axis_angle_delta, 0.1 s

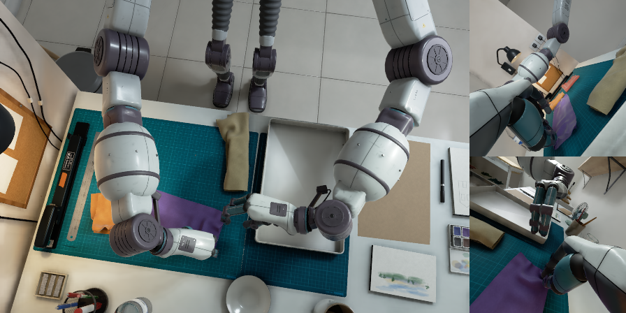R 884 -11 49, -4 4 -100, 13 99 3, 0, tips 21 51 153, 30 66 155, 6 64 154. L 814 83 104, 25 -53 -81, 21 84 -49, 39, tips 21 -28 153, 30 -88 154, 6 -88 155. Base. Camera 924 78 1038, -29 -3 -96, -14 99 1

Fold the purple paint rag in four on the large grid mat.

right position: -0.1 -0.2 0.0; rotation: -0.75 -0.66 0.01 0.9; thumb: 0.1 -0.4 0.0; index: 0.0 0.3 0.0; middle: 0.0 0.4 0.0
left gripper: 3.9; thumb: 0.0 0.0 0.0; index: 0.0 0.1 0.0; middle: 0.0 0.0 0.0
base: 0.0 0.0 0.0
